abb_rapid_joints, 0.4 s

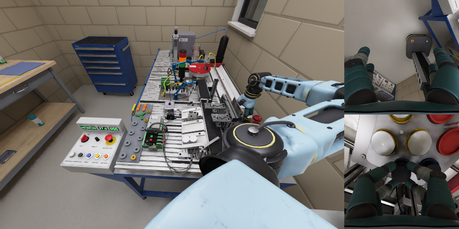R joints 71 127 -93 92 -79 71 -18, 154 -669 91, 0 0 -100, -95 32 0, 17, tips 19 -17 130, 19 16 130, -19 14 129, -19 -14 130. L joints 115 73 -87 116 -70 111 -43, 379 300 304, 0 0 -100, 0 -100 0, 112, tips 19 66 131, 19 -66 131, -19 -66 131, -19 66 131. Torso joints 752. Base. Head -46 46. Camera 108 -59 573, 49 -50 -72, -72 -70 0
T_ROB_R: MoveAbsJ [71.3,126.6,-93.2,92.2,-79.1,71.2,-18.0], vmax, fine, tool0;
T_ROB_R: g_MoveTo 16.9;
T_ROB_R: Set_thumb [19.1,-16.9,130.1];
T_ROB_R: Set_index [18.6,16.2,130.5];
T_ROB_R: Set_middle [-18.6,13.9,129.1];
T_ROB_R: Set_ring [-18.6,-14.5,129.5];
T_ROB_L: MoveAbsJ [115.1,72.6,-86.7,116.0,-70.3,110.9,-42.7], vmax, fine, tool0;
T_ROB_L: g_MoveTo 111.7;
T_ROB_L: Set_thumb [18.6,66.1,131.0];
T_ROB_L: Set_index [18.6,-66.1,131.0];
T_ROB_L: Set_middle [-18.6,-66.1,131.0];
T_ROB_L: Set_ring [-18.6,66.1,131.0];
Set_torso [751.9];
Set_base [0.0,0.0,0.0];
Set_head [-45.8,45.8];

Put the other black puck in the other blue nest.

T_ROB_R: MoveAbsJ [71.4,125.9,-95.1,91.8,-79.2,69.3,-18.0], vmax, fine, tool0;
T_ROB_R: g_MoveTo 1.5;
T_ROB_R: Set_thumb [17.7,-11.1,128.4];
T_ROB_R: Set_index [18.6,4.0,126.2];
T_ROB_R: Set_middle [-18.6,7.2,126.4];
T_ROB_R: Set_ring [-18.1,-6.5,126.3];
